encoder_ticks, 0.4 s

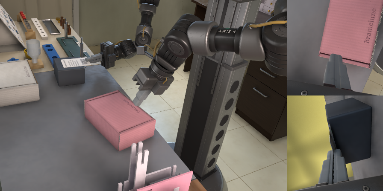R joints -25 28 -40 79 55 23 130, 326 -357 78, 100 -4 -7, -7 2 -100, 0. L joints 60 33 -95 112 -50 -36 56, 438 105 166, 23 -35 -91, -97 3 -26, 0. Torso joints 898. Base. Camera 960 670 668, -59 -61 -53, -76 64 10
1769,2362,1596,2952,2675,2314,3529,0,2734,2428,972,3323,1477,1639,2683,0,898,0,0,2048

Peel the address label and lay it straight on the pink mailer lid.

1749,2377,1591,3000,2681,2298,3509,0,2734,2429,972,3325,1477,1637,2684,0,898,0,0,2048
